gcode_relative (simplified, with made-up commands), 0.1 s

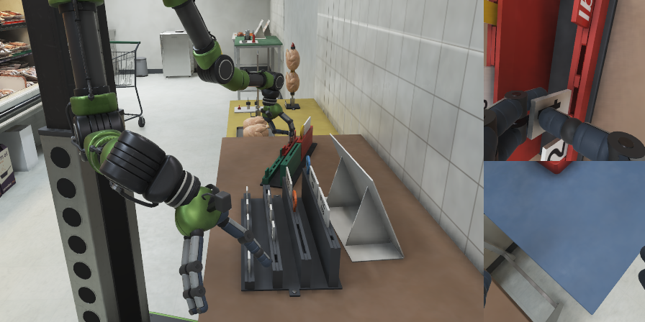R 493 -501 214, 51 -27 -81, -46 -89 0, 126, tips 0 -75 146, 12 74 147, -12 74 147. L 357 663 68, 55 -12 -82, -83 -2 -56, 0, tips 0 -11 134, 12 -23 149, -12 -23 149. Base. Camera 666 -1011 622, -27 89 -37, 96 28 -2

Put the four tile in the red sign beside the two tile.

T2 G91 G1 X-0.9 Y-0.5 Z-4.0
